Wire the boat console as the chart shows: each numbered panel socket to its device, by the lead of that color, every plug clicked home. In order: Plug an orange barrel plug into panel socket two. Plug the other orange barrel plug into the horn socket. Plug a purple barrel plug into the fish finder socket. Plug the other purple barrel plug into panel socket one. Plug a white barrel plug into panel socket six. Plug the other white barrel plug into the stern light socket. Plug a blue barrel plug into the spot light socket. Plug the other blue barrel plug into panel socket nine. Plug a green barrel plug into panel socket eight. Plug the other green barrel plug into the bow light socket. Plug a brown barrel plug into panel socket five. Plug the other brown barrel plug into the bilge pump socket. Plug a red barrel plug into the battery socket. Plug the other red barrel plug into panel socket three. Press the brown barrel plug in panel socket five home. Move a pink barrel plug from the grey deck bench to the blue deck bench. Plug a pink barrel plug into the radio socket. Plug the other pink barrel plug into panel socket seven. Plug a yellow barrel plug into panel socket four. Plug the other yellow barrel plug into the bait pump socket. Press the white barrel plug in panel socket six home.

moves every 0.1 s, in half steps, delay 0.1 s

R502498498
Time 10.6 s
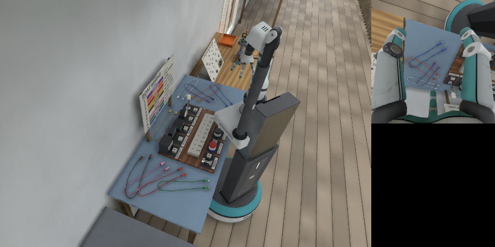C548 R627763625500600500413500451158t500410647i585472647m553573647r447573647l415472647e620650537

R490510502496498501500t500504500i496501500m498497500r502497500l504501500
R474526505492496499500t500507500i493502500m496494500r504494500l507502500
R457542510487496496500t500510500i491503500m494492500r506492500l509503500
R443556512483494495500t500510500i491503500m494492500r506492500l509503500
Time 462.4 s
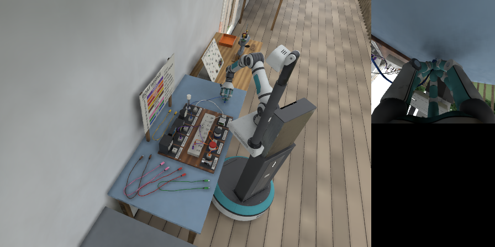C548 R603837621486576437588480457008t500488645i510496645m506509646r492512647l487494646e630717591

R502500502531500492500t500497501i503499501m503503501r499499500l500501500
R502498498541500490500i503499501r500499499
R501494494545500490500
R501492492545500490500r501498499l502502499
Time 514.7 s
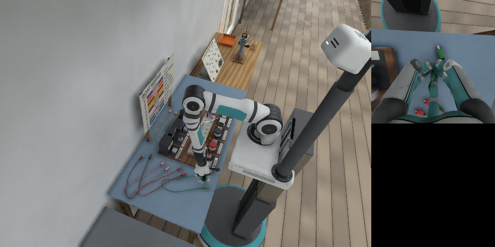C548 R545834428516596476405509470005t500490645i509496644m507507645r495511646l488494646e519674445

R503500504509500506500
R503500504512500508500
R503502504512500508500
R501502506512500510500
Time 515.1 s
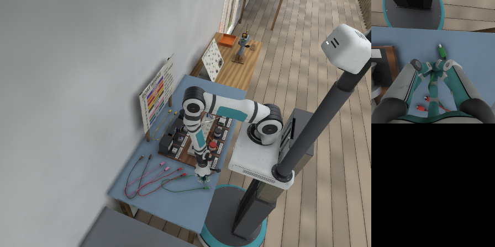C548 R544834428512598483405506471004t500490645i508496644m506506645r495510645l490495645e519673442

R501502506514500510500
R501502506514500510500
R501502506512500508500
R501502506509500506500
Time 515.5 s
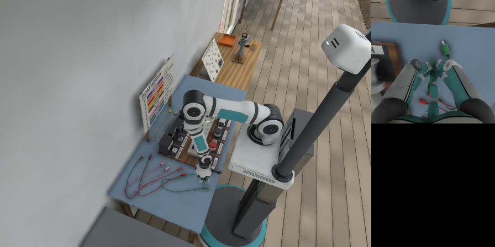C548 R543835430504600494404502471003t500490645i508497644m506507644r495509645l490495645e518673435

hold
Rm496495497
hold
hold
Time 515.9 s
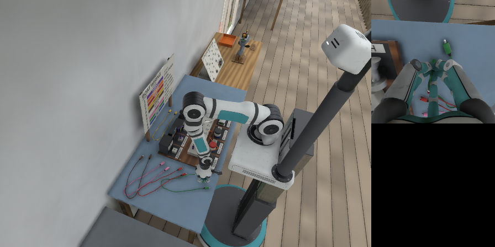C548 R543835430503600496404501471003t500490645i508497644m505507644r495509645l490495645e518673434

Rt500508495i488504493m492489492r507488492l514506491
Rt500514491i480507486m487482485r512481485l522509484
Rt500515490i479507485m486482484r513480484l523509483
R502500502t500515490
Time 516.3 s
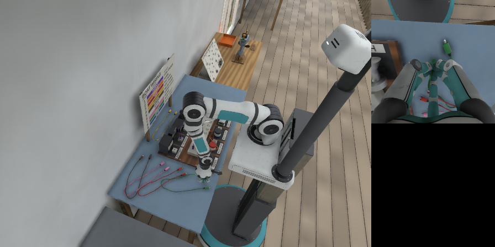C548 R543835430503600496404501471002t500490645i509497644m505507644r495508645l491496645e518673433

Rr513481483
R502498502
hold
Rt500512493i483506488m488485487r511484487l519508487
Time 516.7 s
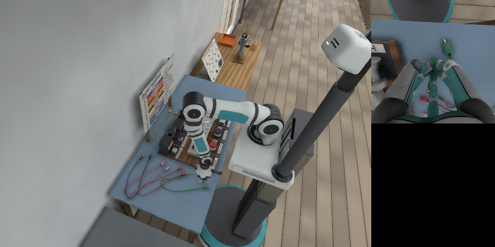C548 R543835430503600496404501471001t500491644i508497644m505506644r496508645l491495645e518673433

Rt500510494i485505490m490487489r509486489l516507489
Ri486505491m490488490r508487490l515507490
R502500502t500510494
hold
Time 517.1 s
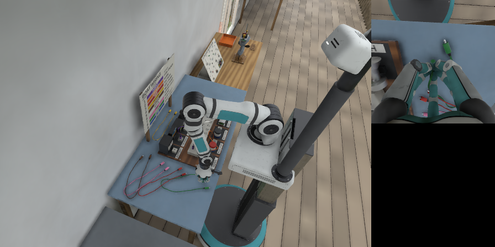C548 R543835430503600496404501471002t500491645i508497644m505506645r496508645l491496645e518673433

Ri485505490m490487489r509486489l516507489
R502498502t500513492i482506487m488484486r511483486l519508486
R502492502t500514490i480507485m487482484r512481484l522509483
R502484502t500512492i482506487m488484486r511483486l519508486
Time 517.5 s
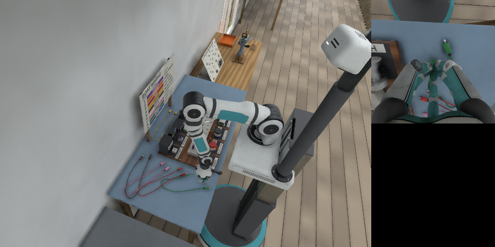C548 R543834430503600496404501471001t500491645i508497644m505506645r496508645l491495645e519672434

R502474502t500510494i486505490m490487490r509486489l516507489
R504472501
R502482500
R502494500
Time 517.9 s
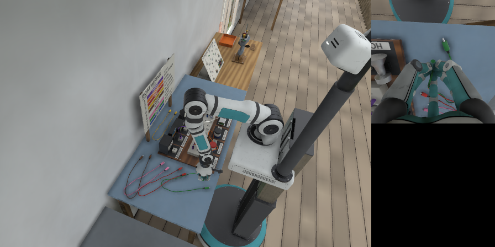C548 R543830430503600496404501471002t500491645i508497644m505506645r496508645l491496645e520668434

hold
hold
hold
hold
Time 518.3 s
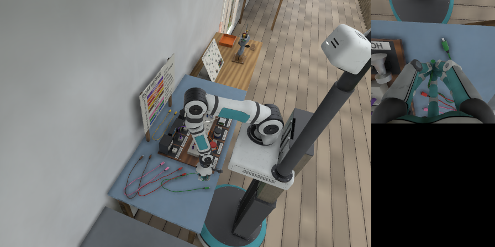C548 R543829430503600496404501471002t500491645i508497644m505506645r496508645l491496645e520667433

R504498501
R505498503
hold
hold
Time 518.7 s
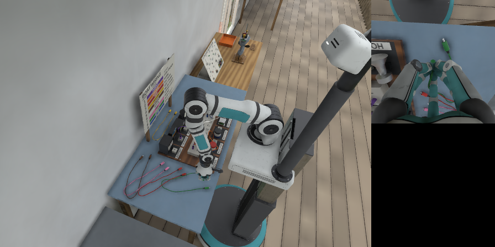C548 R544829430503600496404501471002t500491645i508497644m505506645r496508645l491496645e520667434

R502494502
R502472502t500516489i478508483m485481482r514479482l524510482
R503446506500498502500t500520486i474509478m483477477r516476477l528511476
R503426518501494504500i473509477m482477476r517475476
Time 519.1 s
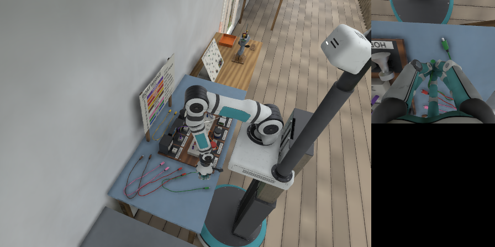C548 R544823431502600496404501471001t500491645i508497644m505506645r496508645l492496645e522661434

R506416533500494502500m482476476
R509418561502500500500t500521484i471510475m481475473r518474473l530512473
R510428588502508500500t500524481i468511470m479472468r520471468l533513468
R511450606502512500500t500526478i465511465m477470463r521468463l536514463
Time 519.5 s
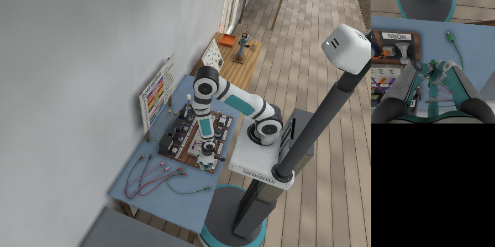C548 R544808440501600497405500470001t500492645i508497644m505506645r496508645l492496645e529646443

R513470618502512498500t500527477i464512463m477469461r522467461l537515461
R512486622502510498500
R512494622502508498500
R512496620502502498500
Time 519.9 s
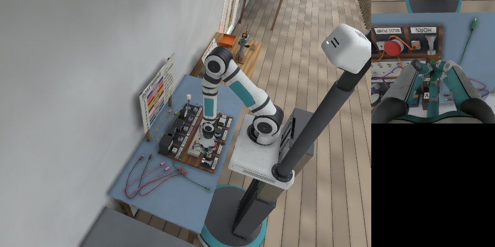C548 R547802466502600497403501477001t500492644i508498644m505507645r496508645l492496645e543638466

R510498620502498498500
R508498623500494498500
R507496627500492500500
R509496626500488502500
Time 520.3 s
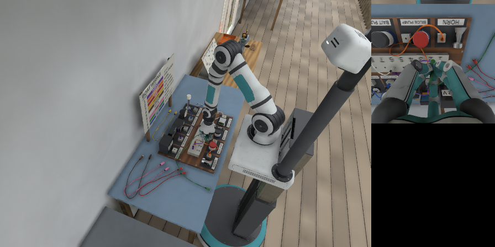C548 R549802492503600497403502475001t500492644i508498644m505507645r496508645l492496645e555638483

R514500623502486502500
R514500621502484502500
R512500622504482501500
R512500622505482503500
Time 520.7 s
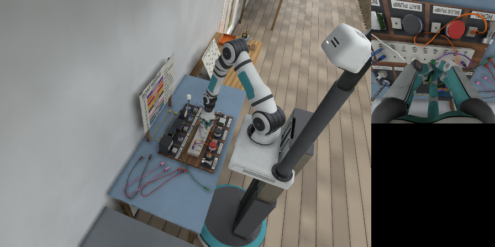C548 R552802520502600497407501464001t500492644i508498644m505507645r496508645l492496645e566642494

R514502619505484503500
R515512613505484503500t500524480i466510468m479470466r521470466l535513466
R513524603504486501500t500527477i463511463m477468461r522467461l537514461
R508540580504488501500
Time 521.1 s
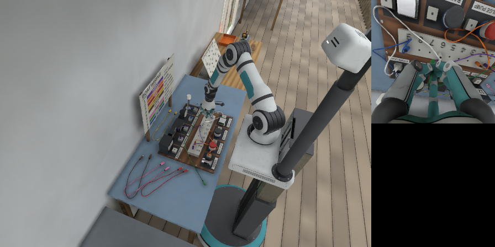C548 R554804546500600500412500453001t500492644i508498644m505507645r496508645l492496645e573649502

R505554552502490500500
R503554528500494500500
R502546510500496500500
R502528502t500525479i465511465m478469464r521469464l536514464
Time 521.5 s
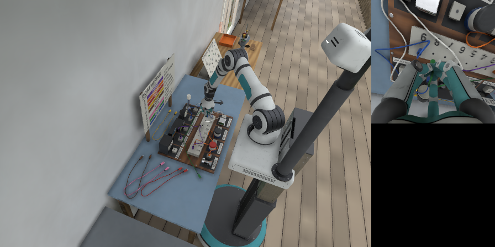C548 R555817557500600499416500447001t500492644i508498644m505507645r496508645l492496645e574666510

Rt500523482i468509470m479472469r520471469l533513469
Rt500519486i472508477m482476476r517475476l528511476
hold
R499498496
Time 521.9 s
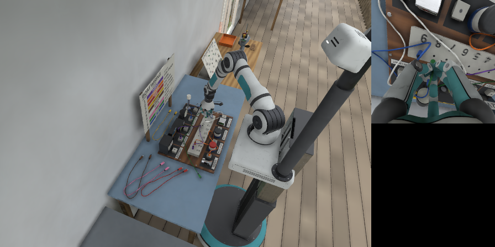C548 R555818557500600500416500446001t500492644i508498644m505507645r496508645l492496645e574667511

hold
R499498496
R497498494
hold
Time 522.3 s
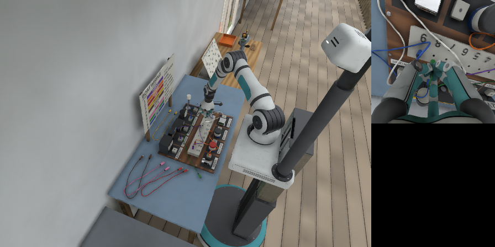C548 R555818557500600500416500446001t500492644i508498644m505507645r496508645l492496645e574667510

hold
hold
hold
R504504497
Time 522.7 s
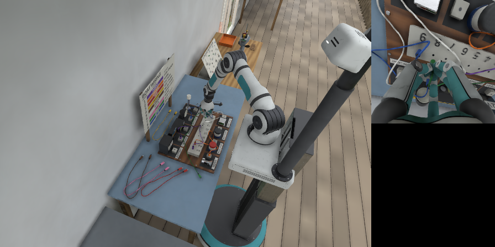C548 R554818557500600500416500446001t500492644i508498644m505507645r496508645l492496645e573667510

R505510495
R505514495
R506514497
R504512497
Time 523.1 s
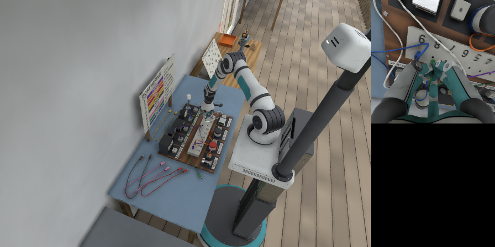C548 R555821556500600500416500446001t500492644i508498644m505507645r496508645l492496645e573668511

R502508498
R500506498
R500506498
R504508497
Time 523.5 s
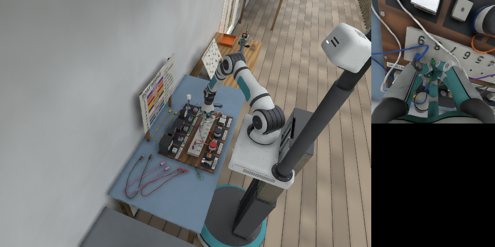C548 R555823556500600500416500446001t500492644i508497644m505507645r496508645l492496645e573671511

R506510497
R506514497t500522483i469510472m480473471r519472471l532512471
R505520495t500524480i466511467m478470466r521469466l535513466
R505522495t500527477i464512462m477468461r522467461l537514461
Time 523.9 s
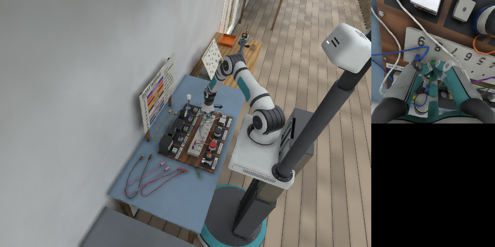C548 R556825557500600500416500446001t500492644i508497644m505507645r496508645l492496645e573672512

R504520497
R503516495
R503514495
R503504495
